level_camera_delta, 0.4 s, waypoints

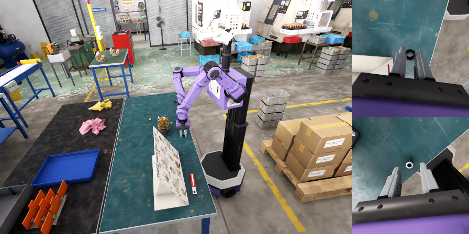R 9 915 1358, 0 100 0, 46 0 89, 40. L 5 880 1078, 0 100 0, 100 0 4, 21. Base. Camera 982, -3 55 83, 100 6 0

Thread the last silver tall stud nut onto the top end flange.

R500512498500521500500 L500500500500500500490
